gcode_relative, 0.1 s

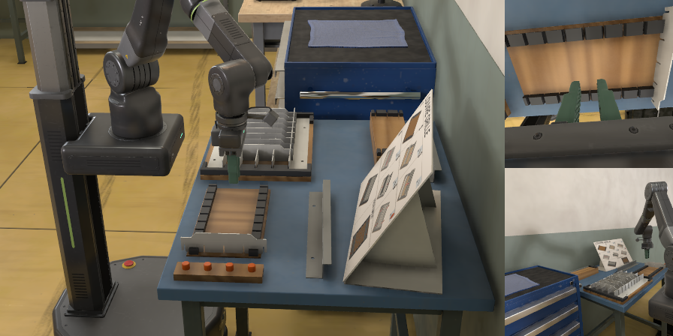R 391 -424 124, 0 1 -100, 0 -100 -1, 20. Base. Camera 584 -1818 853, -10 89 -45, 100 9 -3

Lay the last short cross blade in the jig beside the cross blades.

G91 G1 X-2.3 Y-26.3 Z-1.7
